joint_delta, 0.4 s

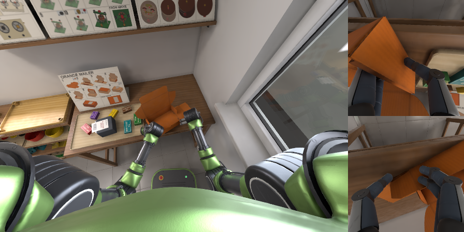R joints -17 -2 107 -26 -90 -82, 499 -108 869, 24 32 -92, -24 93 26, 53, tips 0 -37 145, 12 35 146, -12 32 146. L joints -24 -11 109 -43 -96 -56, 456 160 848, 44 -2 -90, -10 99 -7, 4, tips 0 3 141, 12 -22 145, -12 -12 147. Torso joints 676. Base. Head -2 60. Camera 97 -3 1665, 50 -2 -87, -3 -100 0

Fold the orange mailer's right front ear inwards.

R416512502441410517503t500500500i500500500m500508501 L498502488500504499496t500483491i500517494m500522490 B500500500 E499499
